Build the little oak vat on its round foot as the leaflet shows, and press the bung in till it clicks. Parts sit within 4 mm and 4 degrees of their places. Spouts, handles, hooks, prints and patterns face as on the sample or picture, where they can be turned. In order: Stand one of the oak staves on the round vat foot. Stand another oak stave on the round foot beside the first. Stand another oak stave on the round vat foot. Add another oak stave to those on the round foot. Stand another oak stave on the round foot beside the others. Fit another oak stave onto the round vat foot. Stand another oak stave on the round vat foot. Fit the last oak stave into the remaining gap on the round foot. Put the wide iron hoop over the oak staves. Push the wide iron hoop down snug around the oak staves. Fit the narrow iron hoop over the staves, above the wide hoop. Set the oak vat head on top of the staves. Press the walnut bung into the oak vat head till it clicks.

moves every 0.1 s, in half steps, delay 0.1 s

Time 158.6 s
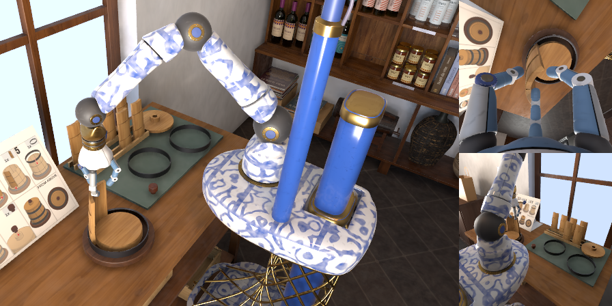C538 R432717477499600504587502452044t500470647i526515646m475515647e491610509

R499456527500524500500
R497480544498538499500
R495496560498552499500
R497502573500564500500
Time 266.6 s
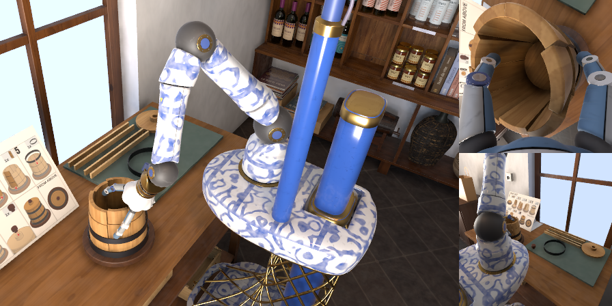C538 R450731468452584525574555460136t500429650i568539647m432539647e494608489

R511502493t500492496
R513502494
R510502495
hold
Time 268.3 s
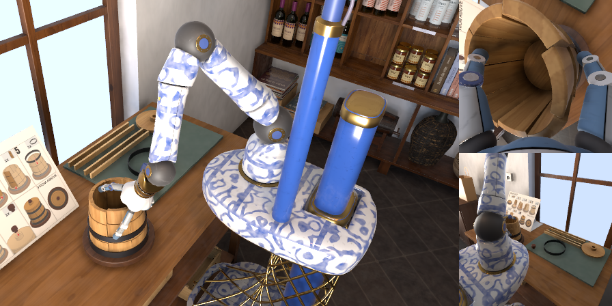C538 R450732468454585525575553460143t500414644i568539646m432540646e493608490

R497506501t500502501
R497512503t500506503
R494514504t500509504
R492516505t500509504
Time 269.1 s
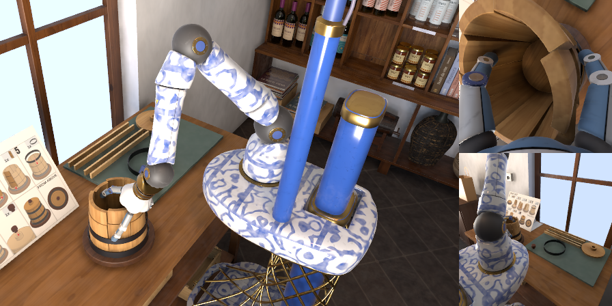C538 R449735468454586524576551460141t500425649i571538645m430538646e491610490

R488520509t500481492m503501501
hold
R486518510502500505500
Rt500488496
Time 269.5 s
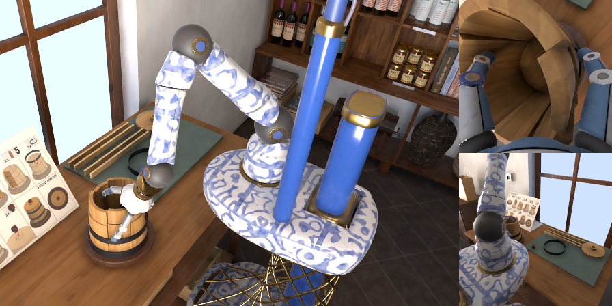C538 R449735468455586523576551459142t500422647i571535645m429535646e491610490

Rt500483493
Rt500482492
Rt500479490
Rt500481491
Rt500476488
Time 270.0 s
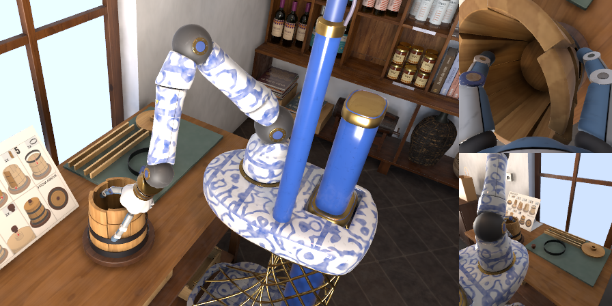C538 R450735468455586523576550459142t500421647i571535645m429535646e491610490

Rt500472484
Rt500469481
Rt500471482
Rt500474483
Rt500471482
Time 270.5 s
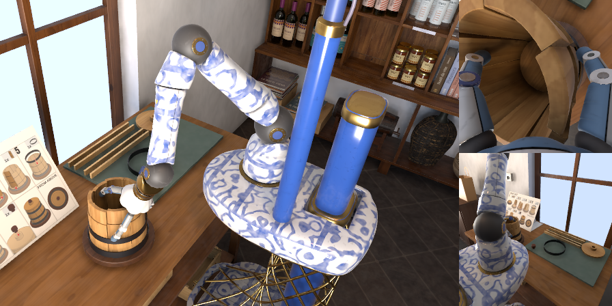C538 R450736468455587523576550459143t500417643i572533645m429533646e491610491

hold
hold
hold
Rt500498502
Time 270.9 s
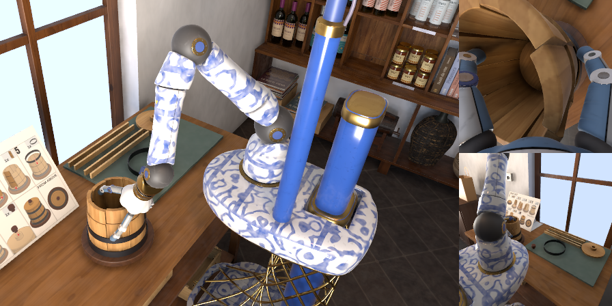C538 R449736468455586523576551459143t500409640i573536645m429530646e491611491

Rt500506506
Rt500511508
Rt500507506
R494510504t500499501i496496502m505507501
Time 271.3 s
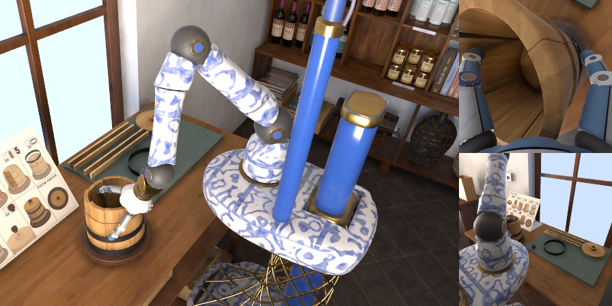C538 R448736469452585523574553459143t500412644i571542645m428531646e490611490

Rt500499499i497497502m505507501
R500502500507500498500t500504500i495496502m508505502
R507492498508500501500t500509502i488493505m514501504
R510486497509500503500t500515504i480488506m522495505
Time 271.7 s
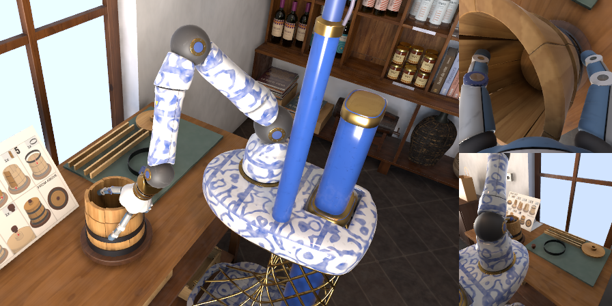C538 R448736469452585522574552458143t500415646i571542645m428533645e491611491

R510480497508500507500t500519505i472484506m529490505
R503480499508500507500t500514503i475486504m525489503
R495482502508500507500t500491497i503503499m496504499
R490488505505500508500t500487496i511506497m489507497
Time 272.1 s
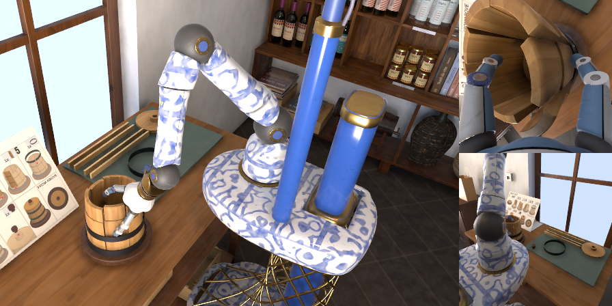C538 R450733468449582526572557461121t500432651i560534649m441533649e493609488

R486494508t500488496i513506496m487507496
R492504505503500503500m492504497
R494508504503500503500t500499499i501500499m498501499
R495512502m501499500
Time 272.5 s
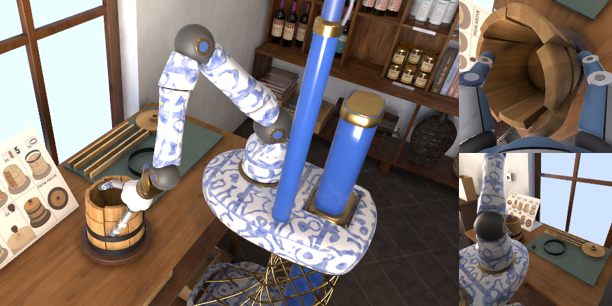C538 R448731469446579528570561462142t500422647i569540646m432540646e493609487

R497516503501500503500i498499501m502498501
R497518503501500503500i498499501
R495516502501500504500m503499501
R495516502
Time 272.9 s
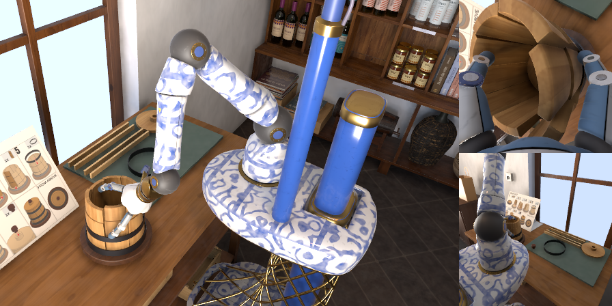C538 R447733470444578529569563463143t500422647i570538646m430538646e491611486

Ri496502501m504501501
hold
Ri495503501m505503502
R494512504503502503500i494504502m505504502
R492516505m506504502
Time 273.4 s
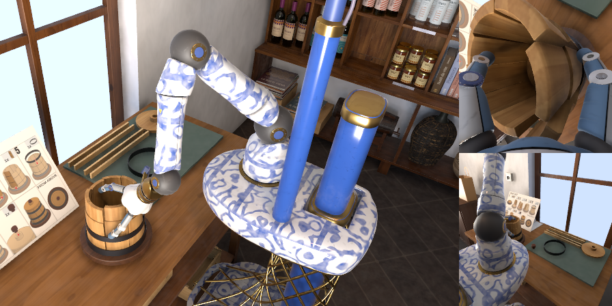C538 R447734469444578529569563463142t500422647i571536646m430537646e491612486

R492520505i494505502m506505502
R492522505i493505502m507505502
R489526507505500504500m507506502
Ri492506501
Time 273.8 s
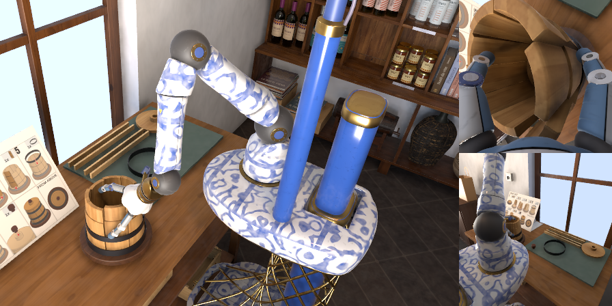C538 R447734469444578529568563463142t500422647i571535646m430536646e490612486

Ri492507501m508507501
Ri492507501
Ri491508502m508508501
R489526507m509509502
Ri490509502m509509502
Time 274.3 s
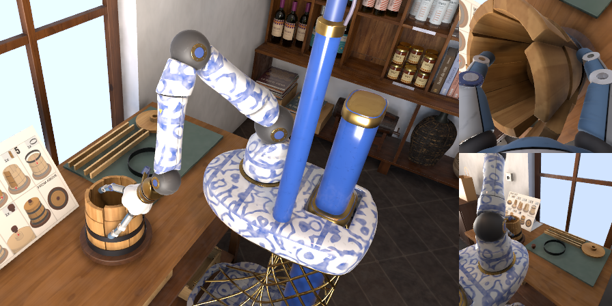C538 R447734469444578528569563463141t500422647i571535646m430535646e490612486

Rt500496499
Rt500480491
Rt500480491
hold
Rt500487492m509510501
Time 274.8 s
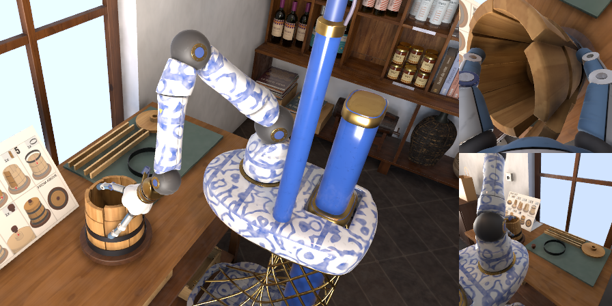C538 R447734469444578528569563463143t500410642i570535646m430535647e490612486

Rt500486491
Rt500485489
hold
hold
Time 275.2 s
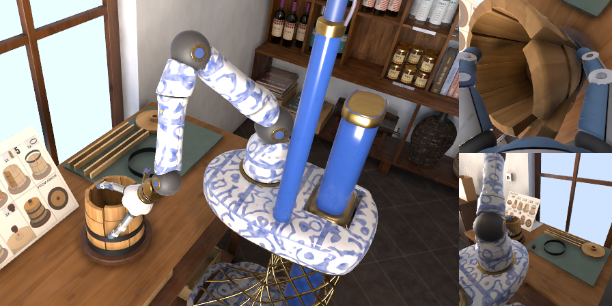C538 R448734469444578528569563464143t500407640i571534646m430534647e490612486

hold
hold
R486524510502502501500
R484526509501502498500
R484526509501502496500
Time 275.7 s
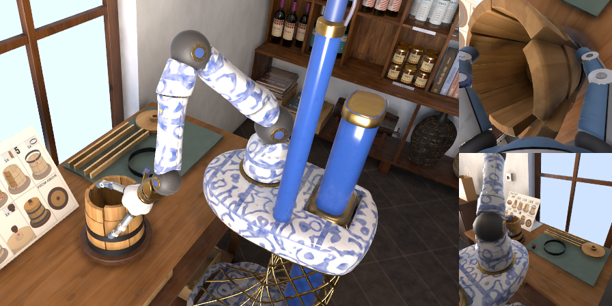C538 R448734469444578528569563463143t500405637i571534646m430534647e490612486

R483526511499502496500
R483528511498502493500
R483528511497500490500
R483528511496500492500
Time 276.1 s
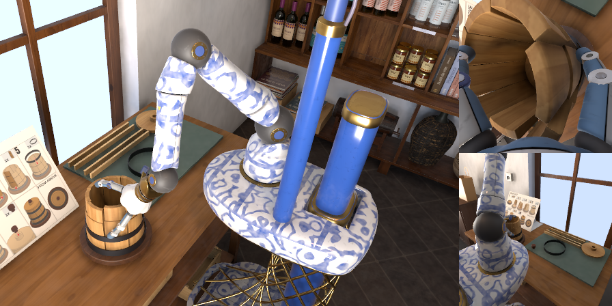C538 R447734469447580527571559462143t500401635i571534646m430534647e490612487

R483528511496500492500
hold
hold
R484528509498502493500
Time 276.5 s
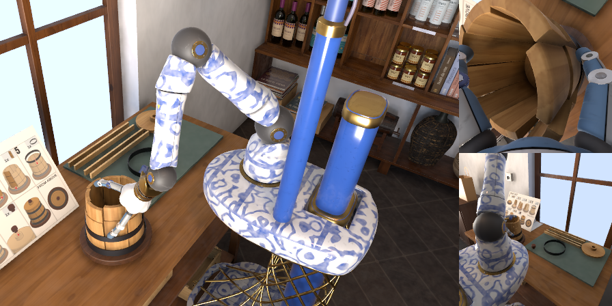C538 R447735469448581527572558462143t500400634i571533646m430534647e491611488

hold
hold
R488526510501500498500t500508507i496505501m502505500
R488524509504500501500t500518513
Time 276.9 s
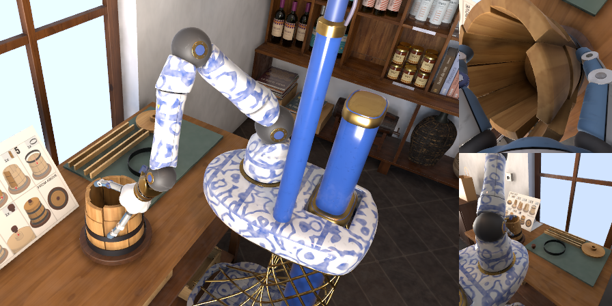C538 R447734469448581527571559462143t500400634i571534646m430534647e490611488

R491522507505502504500t500518511i495504501m503504501
R494518504505502508500t500514506i482497504m517497504
R495516502505502508500t500519505i466487505m534487505
R494512504506500506500t500525505i454481503m546480503
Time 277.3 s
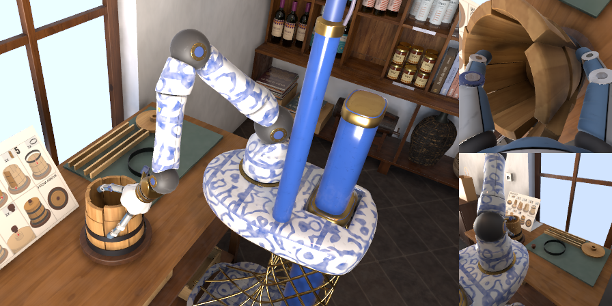C538 R447734470446579528570561463143t500418646i571533646m429534646e490612487

R494510506t500496499i499504501m501504501
R492508505t500492497i500507500m502506500
R492506505i500508500m502508500
R494508504503502503500i498507500m503507500
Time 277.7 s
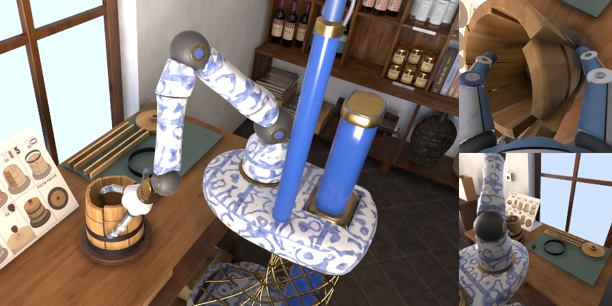C538 R447734470444578529569563464140t500423647i571533646m429533646e490612486

R495510502t500499500i497508500m504507501
Ri496508500m505507501
R497510503i496509500m505508501
R500506500500500500500i495509500m506508501
R503500499499500497500i495510500m507508501
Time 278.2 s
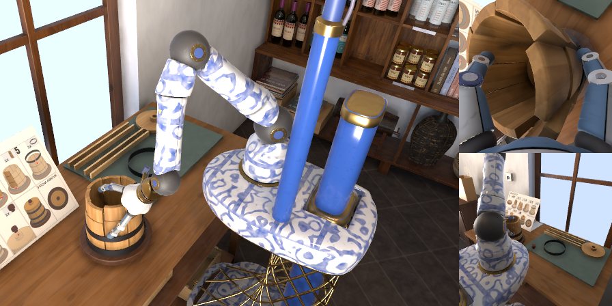C538 R447734470444577529568564464143t500421647i571535646m429536646e491612485

R506492496499500496500i494510500m508508500
R511484493498500493500i494509500m507507500
R514472492496500492500
R513456494493502489500i501496500m498497500
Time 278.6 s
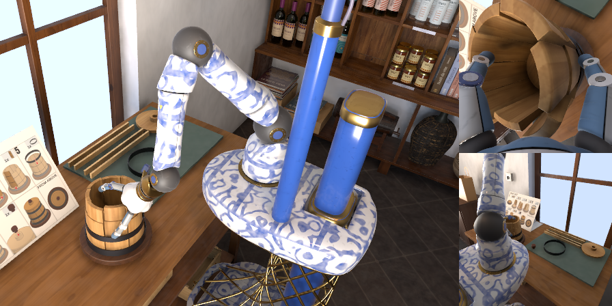C538 R448732469446579528570561463142t500422647i566544646m435544647e493609487

R507432498490502479500i503493501m496494500e552448549
R498412506485500471500i503493500m496494500
R492412523481500465500i502496500
R493424538479500465500
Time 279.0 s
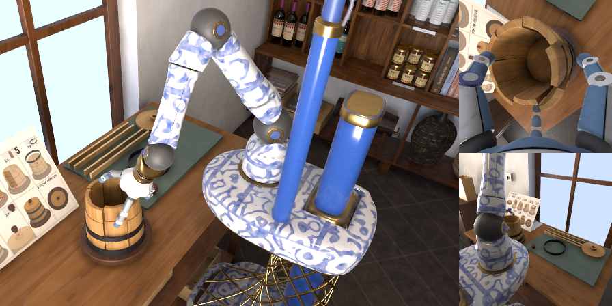C538 R450721468456587524576550459141t500422647i567542646m434541647e504599496

R496446545480500467500
R499466549482500472500
R500484534490500481500
R500494517
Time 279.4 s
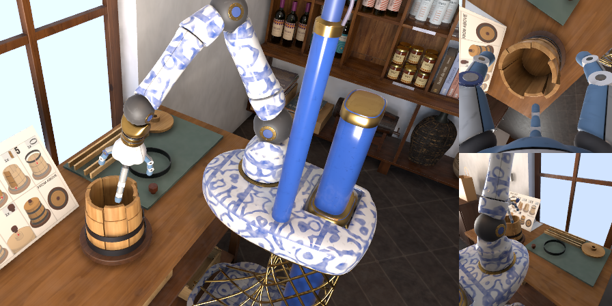C538 R450706477481598510586521454140t500422647i568539646m433539647e512594511

hold
hold
hold
R510508484
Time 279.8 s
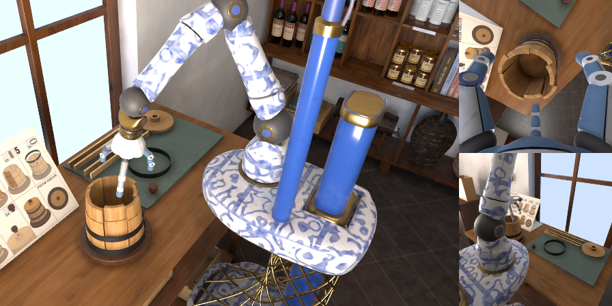C538 R450705479484598508587518453140t500422647i568539646m433539647e512595513

R521518467
R532526448
R540532436
R542534430
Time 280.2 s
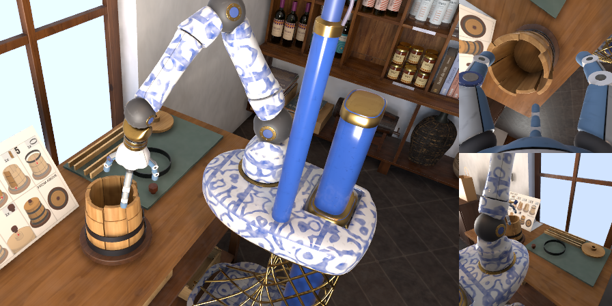C538 R455710471484598508587518453140t500422647i568539646m433539647e510595510

R539536433
R527542448499500497500
R516546463
R507536469
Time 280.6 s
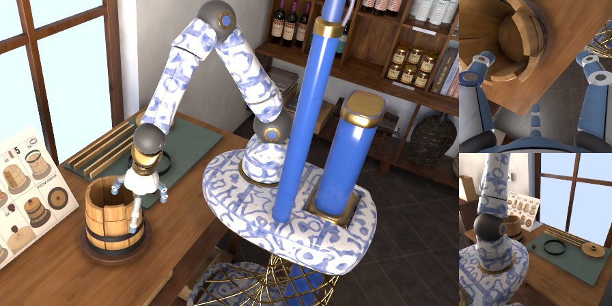C538 R463718458485598509587517453140t500422647i568539646m433539647e505598502

R505522468
R507508469
R507502470
R508500479
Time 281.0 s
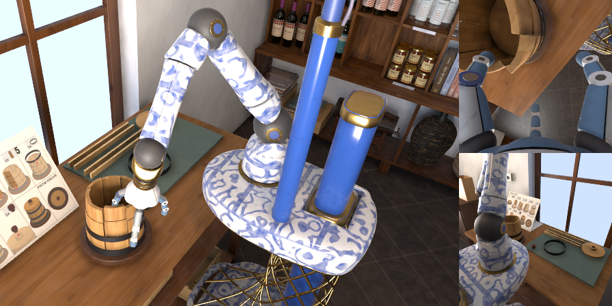C538 R464722452485599508587517453140t500422647i568539646m433539647e500602496

R506500494
R511500517t500501500
R513498539
R516498549
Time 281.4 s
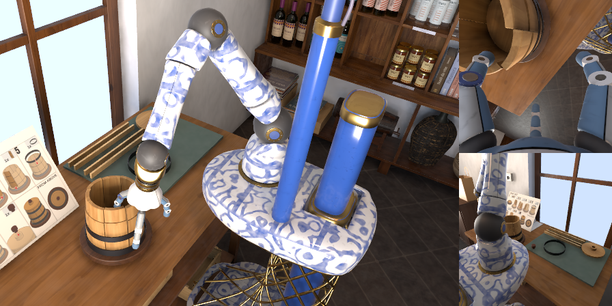C538 R466723451485599508587517453141t500421647i568539646m433539647e500601496

R517500547
R519500537
R521500529500500500500
R523500525
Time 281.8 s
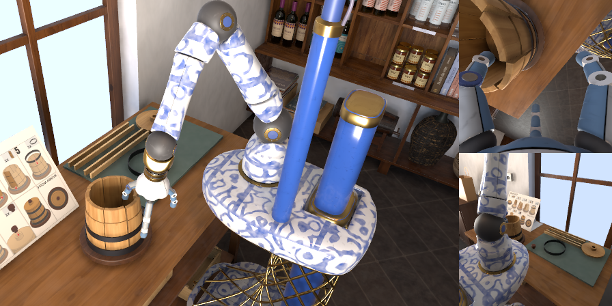C538 R470722461485599508587517453140t500422646i568539646m433539647e505598500

R521500525
R518498521
R513498517
R494490511
